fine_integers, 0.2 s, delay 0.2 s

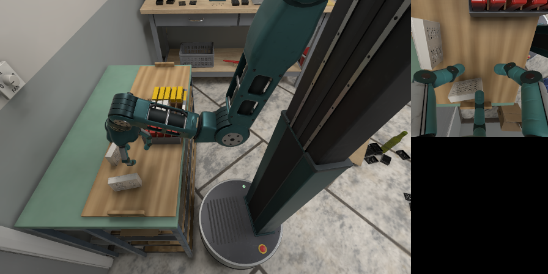R 449 -90 964, -2 -1 -100, -77 63 1, 59, tips 0 -38 152, 33 19 152, -33 19 153. Base. Camera 259 310 1505, -9 -61 -78, -99 15 -1
44937,-9001,96351,13359,-28171,-24,5909,0,-3782,15218,3255,1879,15236,-3302,1906,15259,0,0,0

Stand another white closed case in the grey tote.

49514,-2882,94851,16047,-26978,-24,5935,0,-3720,15231,3259,1878,15207,-3392,1950,15261,-1,0,0
